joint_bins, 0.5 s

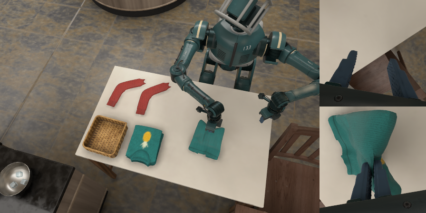R joints 95 10 -84 65 87 -96 -30, 562 -33 148, 8 0 -100, -99 9 -8, 7. L joints 104 54 -90 107 -79 98 -86, 435 240 164, 0 0 -100, -64 76 0, 50. Torso joints 306. Base. Camera 1095 -58 1407, -42 -20 -88, -28 96 -8

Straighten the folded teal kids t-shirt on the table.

145 118 138 103 133 110 115 12 128 128 128 128 128 128 128 115 128 128 128 128
